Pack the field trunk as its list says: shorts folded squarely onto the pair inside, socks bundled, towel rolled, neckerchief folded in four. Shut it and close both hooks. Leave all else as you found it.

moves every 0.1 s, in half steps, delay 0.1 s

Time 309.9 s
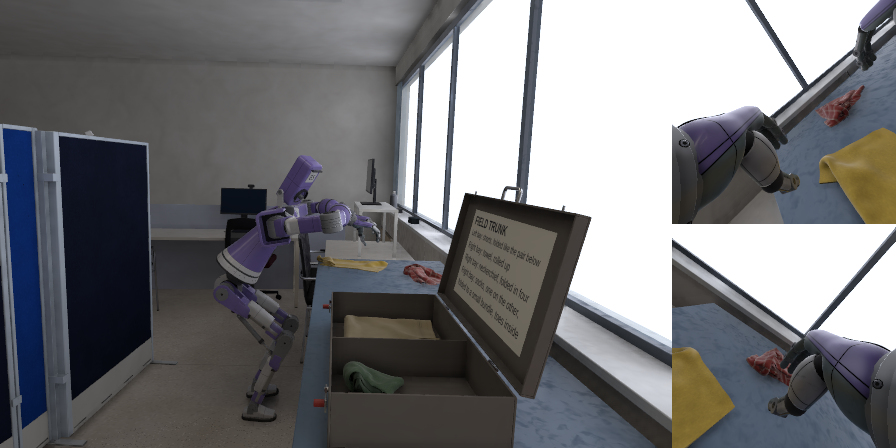C508 R548598818534594499594466498049t515515624i521579625m504579625r487580622e496565744 L549598886539591484415542533049t515485624i521421625m504420625r488420622e455568954

hold
hold
hold
L500500500
hold
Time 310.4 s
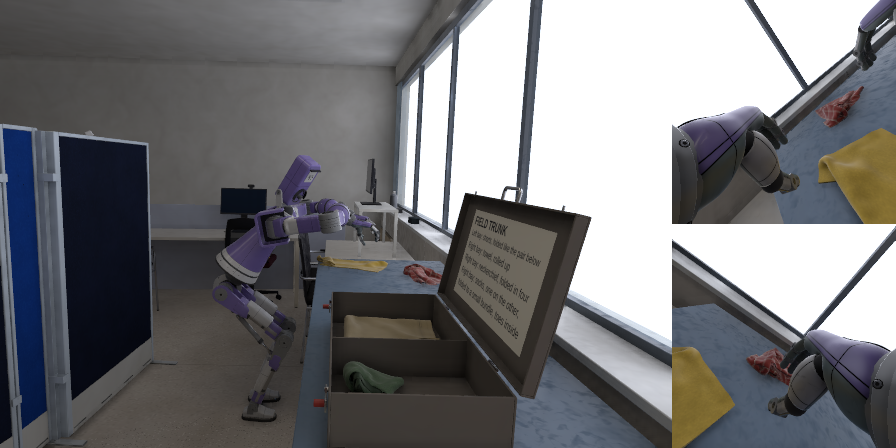C508 R547598818534594499594466498049t515515624i521579625m504579625r487580622e495565744 L548598886539591484416542533049t515485624i521421625m504420625r488420622e454568954

hold
R502504504500502502500 L508508497500502500500
R503510508500504502500 L517514491500504500500
R507516515500506502500 L527524486500506500500
R509520517502508504500 L536530481500508500500
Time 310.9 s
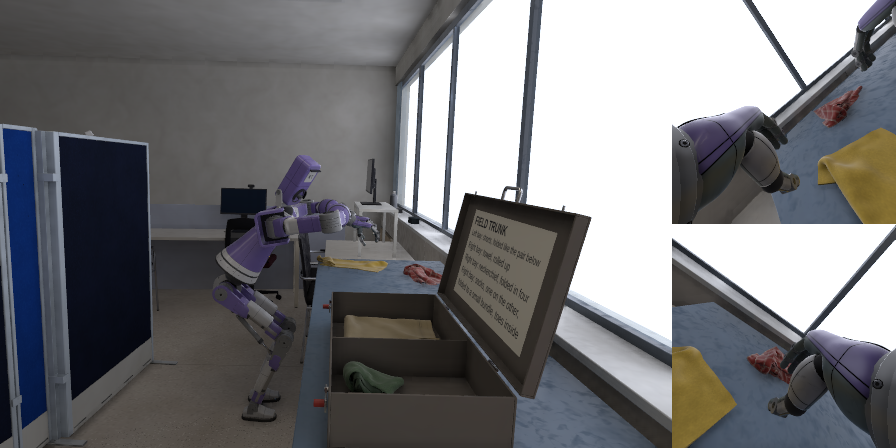C508 R547599819533594498594467496049t515515624i521579625m504579625r487580622e496565745 L550600885539591484416543534049t515485624i521421625m504420625r488420622e456568953

R509522521502510506500 L542536477500510500500
R510526523502510506500 L546540477500510500500
R510526523502510506500 L548542475500510500500
R510526523502512506500 L548540475500510500500
R508528523502512506500 L546540475500512498500e546502471
